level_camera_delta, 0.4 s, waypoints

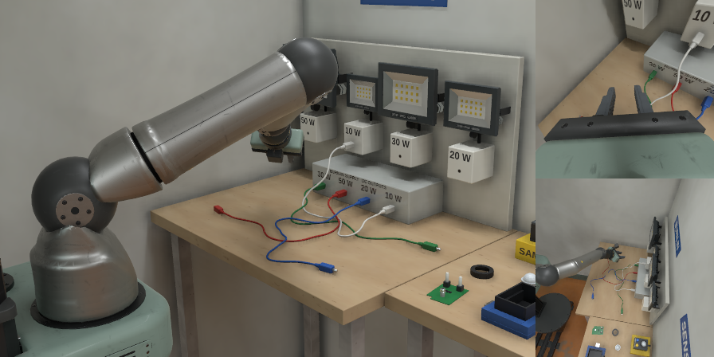R 14 438 1533, 9 60 79, 98 9 -18, 34. Base. Camera 573, -1 30 95, 100 4 0

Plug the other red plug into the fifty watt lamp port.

R396548481498443492500 B500500500
